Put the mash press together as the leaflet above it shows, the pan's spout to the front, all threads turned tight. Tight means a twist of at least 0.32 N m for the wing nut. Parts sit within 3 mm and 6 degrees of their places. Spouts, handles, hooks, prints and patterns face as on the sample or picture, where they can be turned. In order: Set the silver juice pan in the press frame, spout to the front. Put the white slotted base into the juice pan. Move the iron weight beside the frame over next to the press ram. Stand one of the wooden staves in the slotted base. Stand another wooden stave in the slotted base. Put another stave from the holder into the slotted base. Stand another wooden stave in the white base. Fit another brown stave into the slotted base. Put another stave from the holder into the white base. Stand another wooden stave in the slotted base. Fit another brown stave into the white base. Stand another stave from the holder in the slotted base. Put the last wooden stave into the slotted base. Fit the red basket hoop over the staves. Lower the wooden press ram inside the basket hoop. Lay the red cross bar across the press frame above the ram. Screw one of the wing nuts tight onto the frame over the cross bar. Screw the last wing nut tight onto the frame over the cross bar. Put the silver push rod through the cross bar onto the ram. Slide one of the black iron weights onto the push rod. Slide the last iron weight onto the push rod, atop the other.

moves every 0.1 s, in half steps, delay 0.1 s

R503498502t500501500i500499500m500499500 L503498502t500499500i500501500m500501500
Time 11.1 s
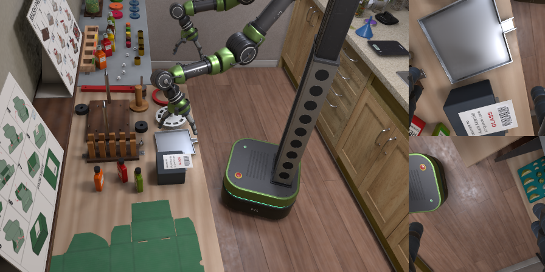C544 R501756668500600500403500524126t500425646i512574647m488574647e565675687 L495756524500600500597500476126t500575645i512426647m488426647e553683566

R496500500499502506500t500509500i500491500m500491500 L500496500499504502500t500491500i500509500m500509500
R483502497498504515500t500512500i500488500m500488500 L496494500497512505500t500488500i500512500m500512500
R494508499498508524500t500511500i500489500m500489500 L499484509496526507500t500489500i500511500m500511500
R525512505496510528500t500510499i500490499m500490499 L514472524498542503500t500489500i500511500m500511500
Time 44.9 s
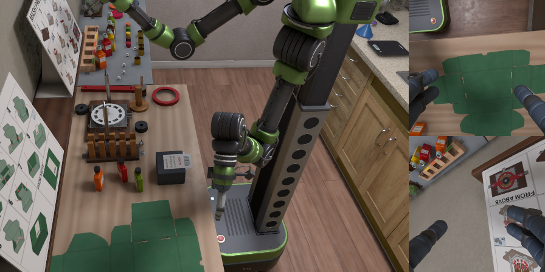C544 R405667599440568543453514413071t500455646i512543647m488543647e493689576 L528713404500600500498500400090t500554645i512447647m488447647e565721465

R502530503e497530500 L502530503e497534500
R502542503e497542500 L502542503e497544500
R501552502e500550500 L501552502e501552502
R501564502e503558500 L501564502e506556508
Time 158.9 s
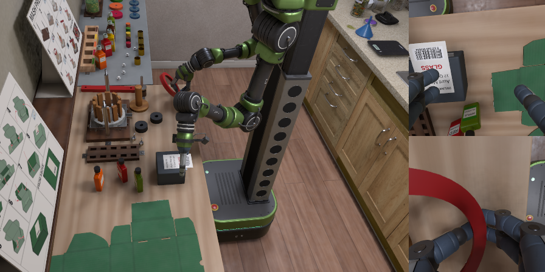C544 R491784621476597496596524516000t500496640i512509644m488510645e597728667 L502749470500600500498500400090t500554646i512447647m488448646e563739529

hold
R502498500
R502502500
R502512500500502502500
R502520500
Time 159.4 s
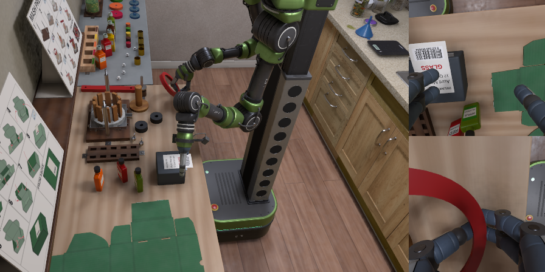C544 R491784621476597496596524516000t500496640i512509644m488510645e597728667 L502749470500600500498500400090t500554646i512447647m488448646e563739529

R502526498t500511495m500480490
R500522498498500500500t500506498i500491496m500490496
Rt500501500i500499500m500500501
Rt500499500i500501500m500501500
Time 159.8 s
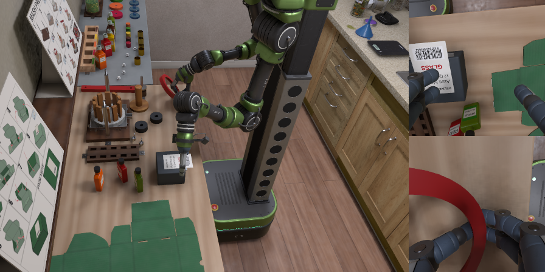C544 R491788620476597496596524515000t500495641i512510645m488510645e596728667 L502749471500600500498500400090t500554646i512447647m488448646e563739529

R502500500t500498499i500502499m500502499
Rt500497499i500503499m500503499
Rt500491501i500509501m500508500
Rt500487502i500512502m500511501
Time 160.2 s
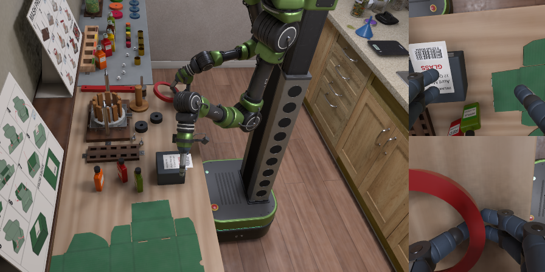C544 R491788620476597496596524515009t500488642i512514644m488514645e596728667 L502749470500600500498500400090t500554646i512447647m488448646e563739529

Rt500485502i500513502m500512501
Rt500490502i500507501m500506501
Rt500497501i500505501m500504501
R503494503t500500501i500504501
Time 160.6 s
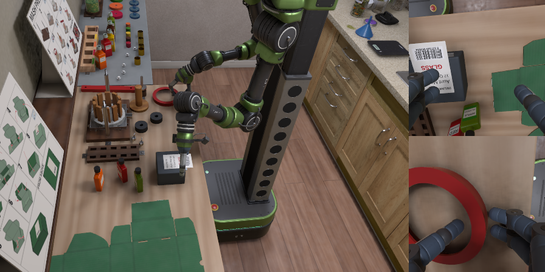C544 R491788620476597496596524515031t500475644i512523646m488523646e596728667 L502749470500600500498500400090t500554646i512447647m488448646e563739529

R503480503m500503501
R501466502
R502456500i500499500m500499500
R502462500i500498500
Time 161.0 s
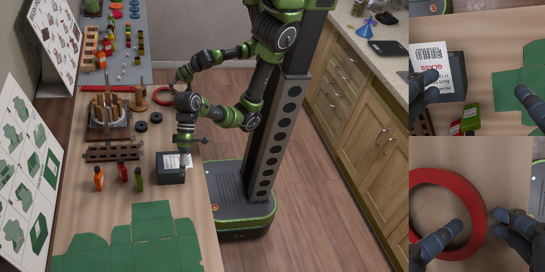C544 R491785620476597495596524515034t500475645i512526647m488526647e597728667 L502749470500600500498500400090t500554646i512447647m488448646e563739529

R502476500
hold
Ri500499500
hold
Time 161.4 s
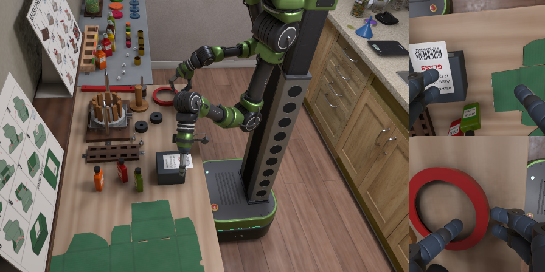C544 R491781620476597496596524515033t500475645i512525647m488525647e597728667 L502749470500600500498500400090t500554646i512447647m488448646e563739529

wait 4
R504514501
R506528501502500500500
R506542499
R504542499
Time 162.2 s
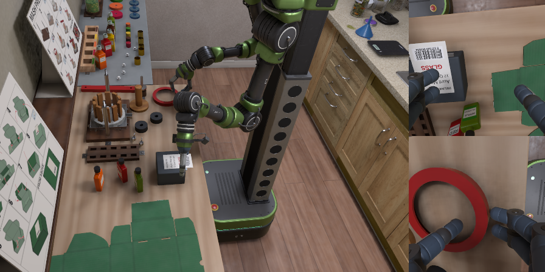C544 R491782621476597496596524515032t500475645i512524647m488525647e597728667 L502749470500600500498500400090t500554646i512447647m488448646e563739529

R502532500
hold
hold
Rt500504500i500496500m500497500
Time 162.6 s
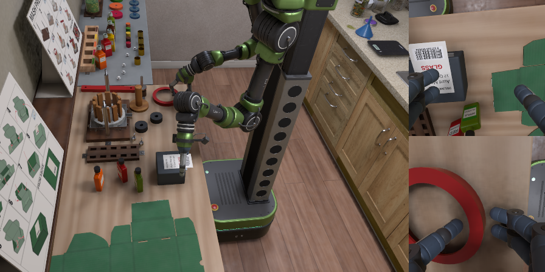C544 R492788620476597496596524515032t500475645i512524646m488524646e596728668 L502749470500600500498500400090t500554646i512447647m488448646e563739529

Rt500505500m500496500
Rt500505500i500496500
Rt500505500i500496501m500497501
Rt500505500m500497501
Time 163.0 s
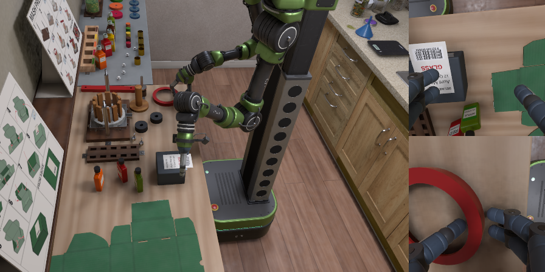C544 R492788620476597496596524515023t500479645i512520646m488520646e596728668 L502749470500600500498500400090t500554646i512447647m488448646e563739529

Rt500505500i500496501m500497501
Rt500505500i500495500m500496500
Rt500505500i500495500m500495500
Rt500499500i500500499m500495500
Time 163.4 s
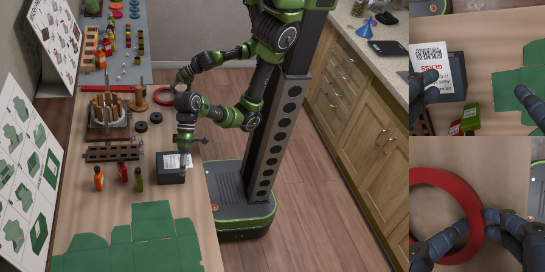C544 R492788620476597496596524515014t500484646i512515647m488516646e596728668 L502749470500600500498500400090t500554646i512447647m488448646e563739529

Rt500505498i500496499m500497499
Rt500516493i500488496m500490496
Rt500526486i500481492m500484492
R502498500t500528484i500479490m500481491
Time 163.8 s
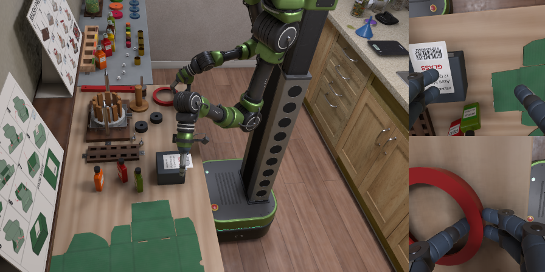C544 R492788620476597496596524515011t500485645i512514646m488514646e596728668 L502749470500600500498500400090t500554646i512447647m488448646e563739529

R502490500t500527485i500479490m500480491
R502480500
R502470500t500523488i500479490m500480491
R502468500t500515493i500479490m500479490
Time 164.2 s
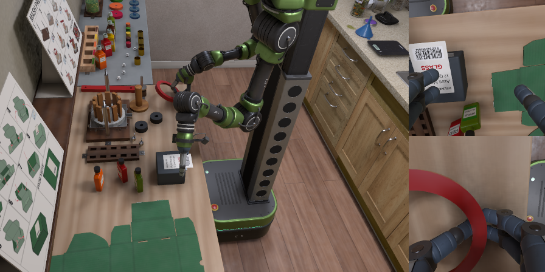C544 R492787620476597496596524515000t500495641i512511646m488512646e596728668 L502749470500600500498500400090t500554646i512447647m488448646e563739529

hold
hold
hold
R500496500
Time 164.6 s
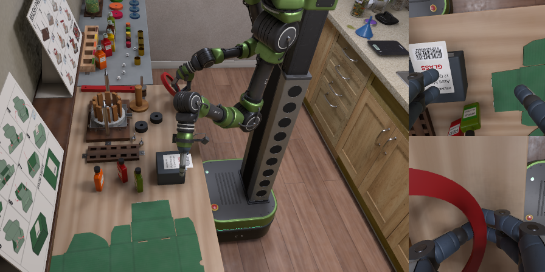C544 R492784620476597497596524515000t500496640i512509645m488510645e596728668 L502749470500600500498500400090t500554646i512447647m488448646e563739529

hold
hold
R500504502500502490500t500512494i500480490m500481490
R498510502503502476500
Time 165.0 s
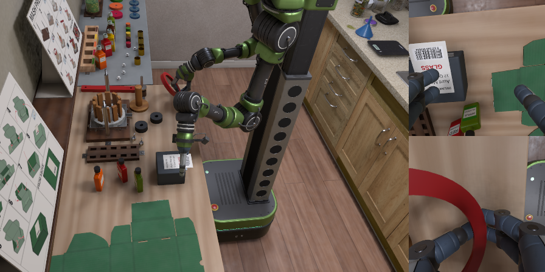C544 R491783620476597497596524515000t500496640i512509645m488510645e596728668 L502749470500600500498500400090t500554646i512447647m488448646e563739529

R496516501505500460500
R494520499507498450500
R494518499507498452500
R494516499506498458500t500509496i500485492m500485493
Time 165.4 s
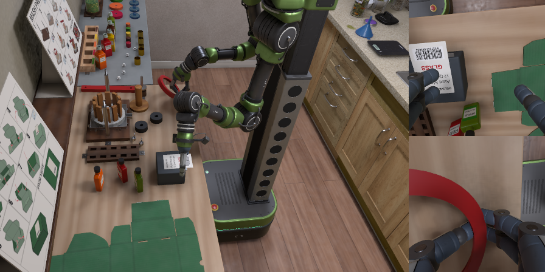C544 R491786621494600499599506515000t500496641i512509645m488510645e590732661 L502749471500600500498500400090t500554646i512447647m488448646e563739529

R498510500504500472500t500503499i500495498m500495498
Rt500499500i500501500m500501500
Rt500498500i500502500m500502500
Rt500498500i500503500m500503500
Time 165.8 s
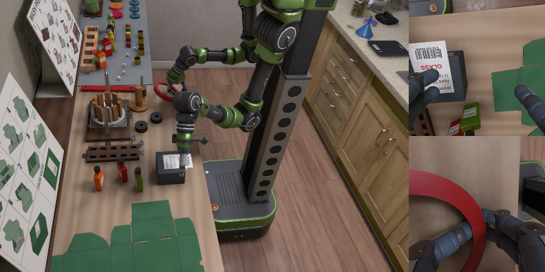C544 R491788620513599502598487515000t500494641i512510646m488511645e580736655 L501749470500600500498500400090t500554646i512447647m488448646e563739529

Rt500498499i500504500m500504500
Rt500494501i500507501m500506501
Rt500490502i500507501m500506501
Rt500488504i500505501m500504501
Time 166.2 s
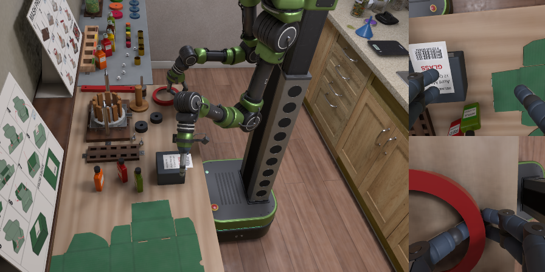C544 R491788620514599502598486515009t500489642i512515646m488516646e580736655 L502749470500600500498500400090t500554646i512447647m488448646e563739529

Rt500490502i500502500
R501498502499500504500t500488501i500505500m500505500
R503498503496500518500t500488501
R505496503494500534500t500490501
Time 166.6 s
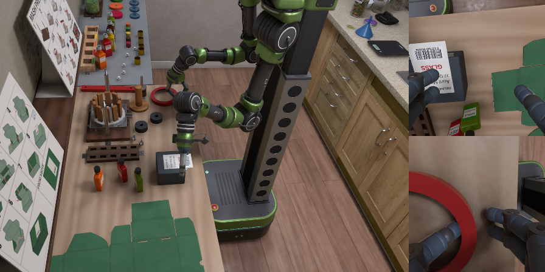C544 R491788620513599502598487515026t500477645i512520646m488520646e580736655 L502749470500600500498500400090t500554646i512447647m488448646e563739529

R510494502494500546500
R510492500493500548500t500502500
R508494502494500534500t500506500
Rt500507499
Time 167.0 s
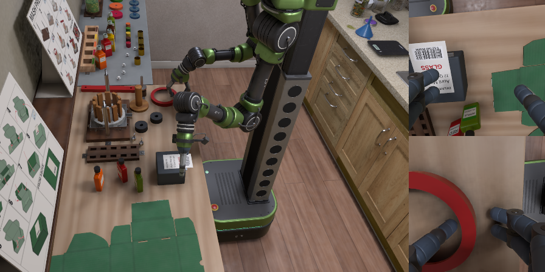C544 R491788621492600499599508515038t500468646i512524647m488524646e591732662 L502749470500600500498500400090t500554646i512447647m488448646e563739529

R502498500
R500500500500500502500t500502500
hold
R502500500
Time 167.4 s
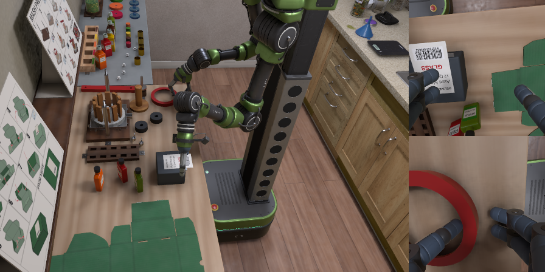C544 R491787620484599497598516515032t500474645i512524647m488524646e594730664 L502749470500600500498500400090t500554646i512447647m488448646e563739529

hold
R500500500
R492500498500498500500
R489502495t500506500i500495500m500496500
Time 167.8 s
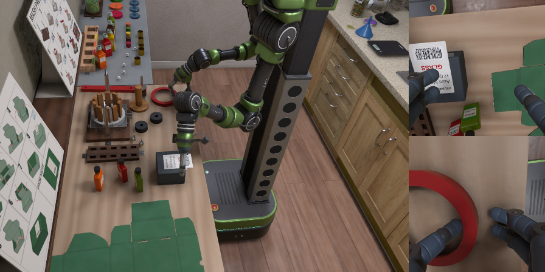C544 R491787620484599497598516515032t500474646i512524647m488524646e594730664 L502749470500600500498500400090t500554646i512447647m488448646e563739529

hold
Rt500506500i500495500m500496500
Rt500506500i500495500m500496500
R500498500t500506500i500495500m500496500
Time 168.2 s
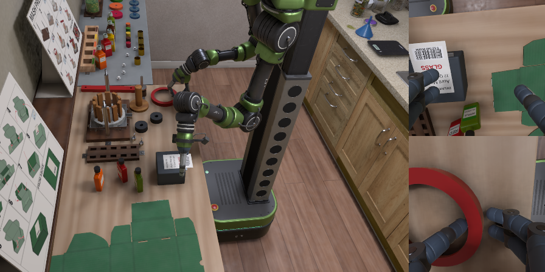C544 R490788620484599497598516516021t500481646i512519647m488520646e592731663 L501749470500600500498500400090t500554646i512447647m488448646e563739529

Rt500506500i500495500m500496500
Rt500506500i500495500m500496500
Rt500501500i500499500m500496501
Rt500502499i500499499m500500501
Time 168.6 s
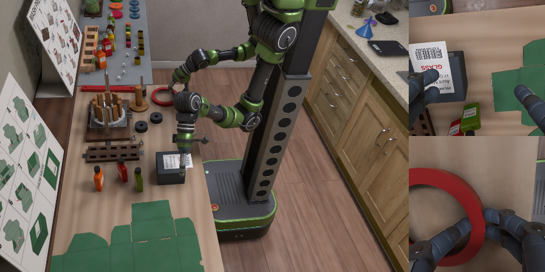C544 R489787620484599497597516516012t500486646i512515647m488516647e592731663 L502749470500600500498500400090t500554646i512447647m488448646e563739529

Rt500511495i500492497m500494497
Rt500521490i500485494m500487494
Rt500526486i500479491m500481491
hold
hold
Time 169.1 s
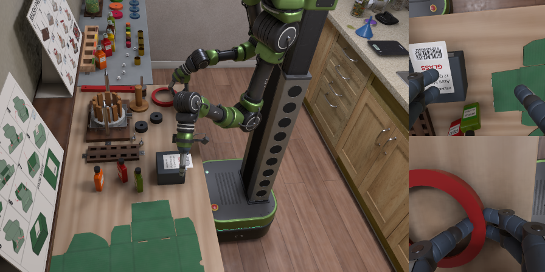C544 R489788620485599497598516516009t500488645i512514646m488515646e592731663 L502749470500600500498500400090t500554646i512447647m488448646e563739529

R502494500t500523487
R502484500
R502474500
R503470503
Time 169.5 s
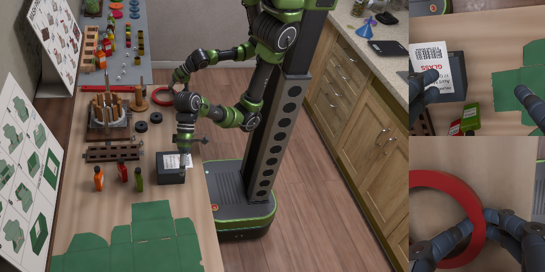C544 R489787620485599497598516516009t500489645i512514646m488515646e592731663 L502749470500600500498500400090t500554646i512447647m488448646e563739529

R503474503
R501482502
hold
hold
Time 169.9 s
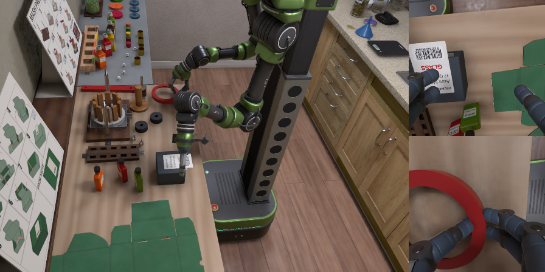C544 R490783620485599497598516516009t500489645i512514646m488515646e592731663 L502749470500600500498500400090t500554646i512447647m488448646e563739529

hold
R498466491500498502500
R494432482500494502500
R486396470499492504500
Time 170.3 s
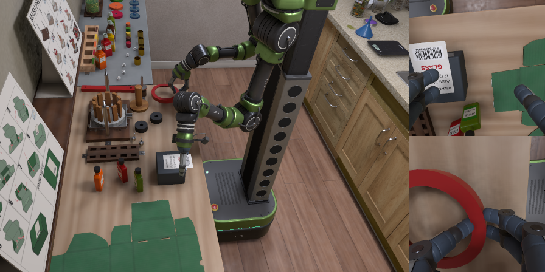C544 R489778619484599497597516517009t500489645i512514646m488515646e591731663 L502749470500600500498500400090t500554646i512447647m488448646e563739529

R478378462499490504500
R464374453499490506500
R451382448501490506500
R427402442501492504500t500522488m500480491
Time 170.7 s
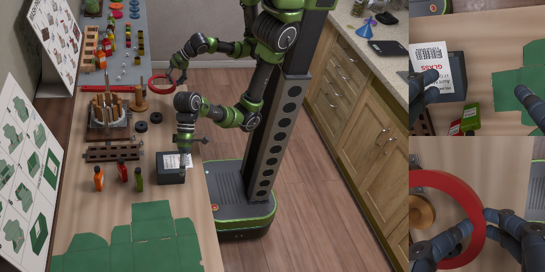C544 R485761613482598496596518521009t500489645i512514646m488515646e585734661 L502749470500600500498500400090t500554646i512447647m488448646e563739529

R408424436500492500500
R388446433500494492500
R376460432501496486500
R375472426501500488500
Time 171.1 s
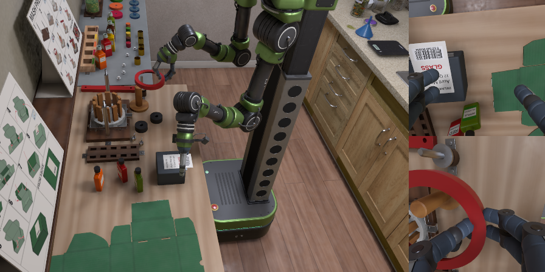C544 R469750602484599496595517525009t500489645i512514646m488515646e564739649 L502749470500600500498500400090t500554646i512447647m488448646e563739529

R379480419499504494500
R385490410500508500500
R391496405501510504500
R393504402501512504500
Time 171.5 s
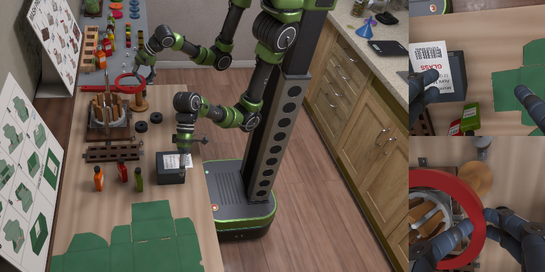C544 R449747589489599497597512523009t500489645i512514646m488515646e539738635 L501749470500600500498500400090t500554646i512447647m488448646e563739529

R397510402501512504500
R411522416499510504500
R429530432499508504500
R456526459
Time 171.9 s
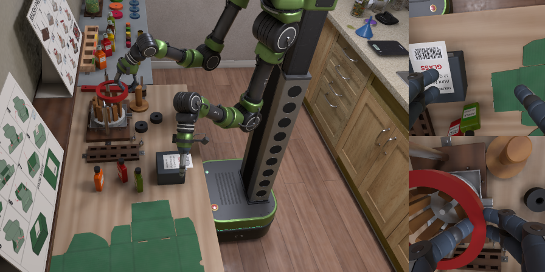C544 R431750572488599499598512517009t500489645i512514646m488515646e521730621 L501749470500600500498500400090t500554646i512447647m488448646e563739529

hold
hold
hold
hold
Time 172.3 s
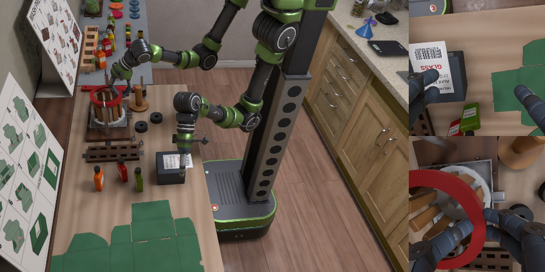C544 R428752569487599499598513516009t500489645i512514646m488515646e520728619 L502749470500600500498500400090t500554646i512447647m488448646e563739529

hold
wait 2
R501498504
R501498504500502500500
hold
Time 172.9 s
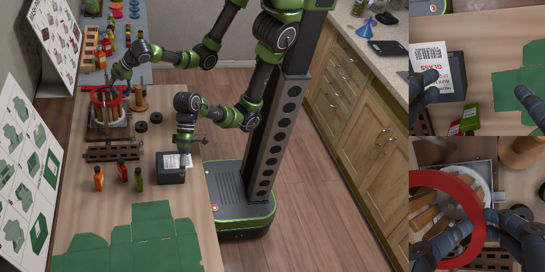C544 R428752569487599498598513516009t500489645i512514646m488515646e520729619 L502749470500600500498500400090t500554646i512447647m488448646e563739529

R501498502
Rt500522489m500480490
hold
hold
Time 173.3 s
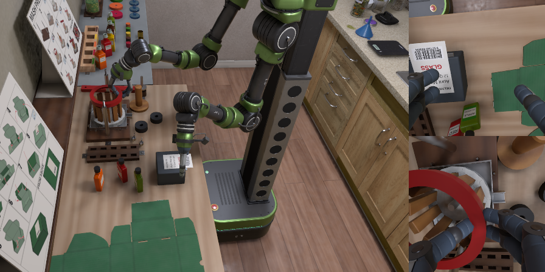C544 R428752569487599499598513515009t500489645i512514646m488515646e520728619 L502749470500600500498500400090t500554646i512447647m488448646e563739529

R502504500
R502510500498498500500
R502514500
R502516502
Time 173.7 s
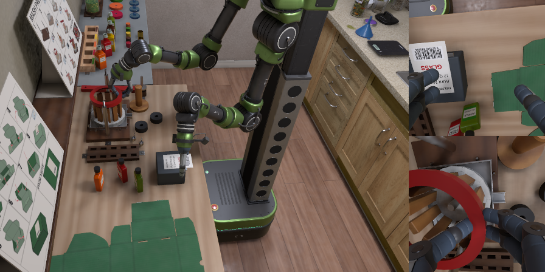C544 R428753569487599499598513515009t500488645i512514646m488515646e520728619 L502749470500600500498500400090t500554646i512447647m488448646e563739529

R502518502
R502518502
R502520502
R500518502
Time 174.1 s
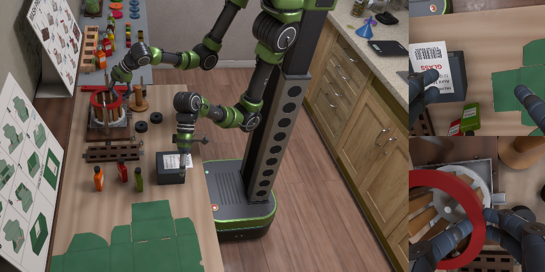C544 R428756569488599498598512516009t500488645i512514646m488515646e520729620 L502749470500600500498500400090t500554646i512447647m488448646e563739529

R502514502
R502506502
hold
hold
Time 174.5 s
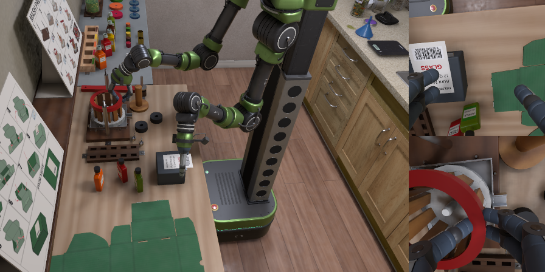C544 R428759569488599498598513516009t500488645i512514646m488515646e521729620 L502749470500600500498500400090t500554646i512447647m488448646e563739529

hold
Rt500520490i500482492m500482492
Rt500509496i500491497m500492497
Rt500499500i500501500m500501500
R502496502t500498500i500502500m500502500
Rt500498500i500503500m500503500
R502490500t500497500i500504500m500503500
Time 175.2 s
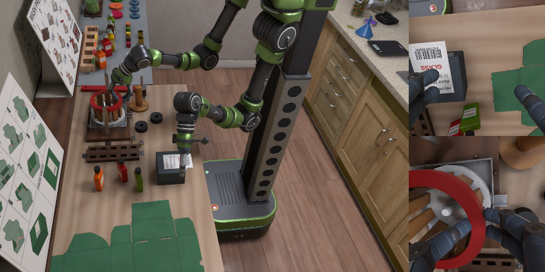C544 R428759569487599498598513516013t500486645i512516647m488517646e521729620 L502749470500600500498500400090t500554646i512447647m488448646e563739529

R500470498t500493500i500505500m500505500
R499450496500498500500t500494500
R508444510500502498500t500488500i500510500m500511500
R520450531501508496500t500489500i500510500
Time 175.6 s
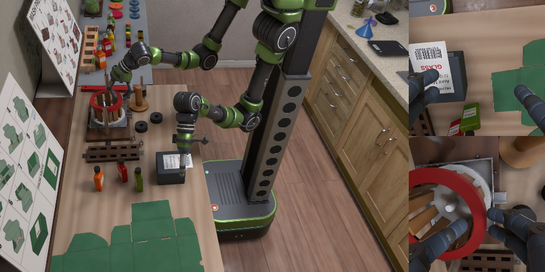C544 R427754569487599498598513516024t500479645i512521647m488521646e520729620 L502749470500600500498500400090t500554646i512447647m488448646e563739529

R539468564502518492500m500507501
R555486593501524488500
R567502612501530486500i500501500
R569516620499532485500
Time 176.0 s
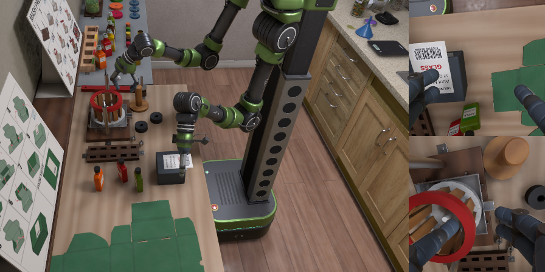C544 R434749579492600499599508507043t500469645i512530647m488530647e521730622 L502749470500600500498500400090t500554646i512447647m488448646e563739529

R560530606499528485500
R544542584501522488500
R527534551
R515520526501506496500
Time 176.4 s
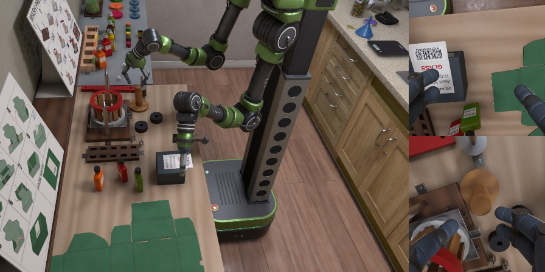C544 R443754595499600499600501491043t500469645i512530647m488530647e530735630 L502749470500600500498500400090t500554646i512447647m488448646e563739529

hold
hold
hold
R500514502
R498530501502502500500
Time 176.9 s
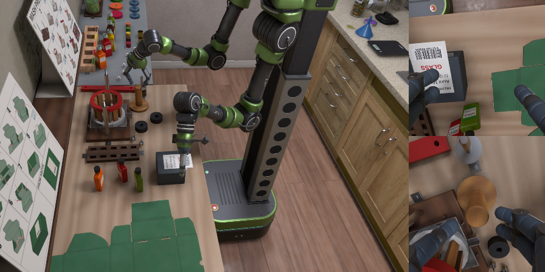C544 R444756597500600500599500490043t500469645i512530647m488530647e532736632 L502749470500600500498500400090t500554646i512447647m488448646e563739529

R500542502
R500542500
R502530500
R502516500
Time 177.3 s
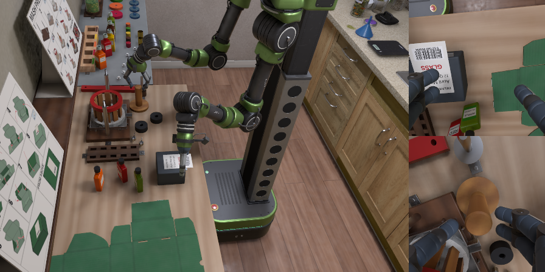C544 R443762597500600501599500489043t500469645i512530647m488530647e533736633 L502749470500600500498500400090t500554646i512447647m488448646e563739529

hold
Rt500504500i500496500m500495500
Rt500505500i500495500m500494500
Rt500505500i500495500m500494500
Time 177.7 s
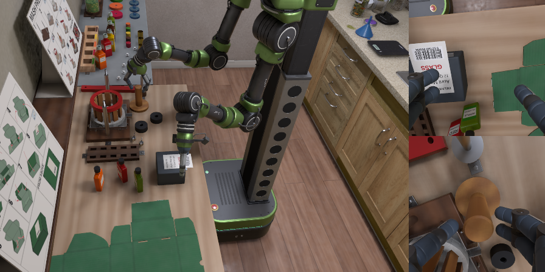C544 R443764597500600501599500489042t500470645i512529647m488529647e533736633 L502749470500600500498500400090t500554646i512447647m488448646e563739529

Rt500505500i500495500m500494500
Rt500505500i500495500m500494500
Rt500505500i500495500m500494500
Rt500501500i500495500m500499499
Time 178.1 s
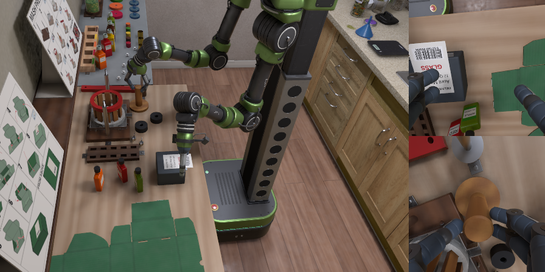C544 R443764597500600501599500489029t500476645i512523647m488522647e533736633 L502749470500600500498500400090t500554646i512447647m488448646e563739529

Rt500503499i500498499m500496499
Rt500509497i500494498m500492497
Rt500515494i500490496m500488496
R502496502t500512496i500492497m500490497
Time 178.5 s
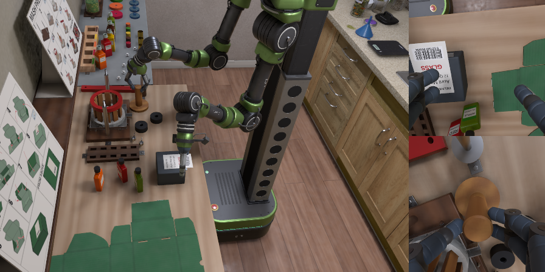C544 R443764597500600501599500489026t500478645i512521647m488521647e533736633 L502749470500600500498500400090t500554646i512447647m488448646e563739529

R502488502
R501478502t500510497i500492498
R502480500
hold
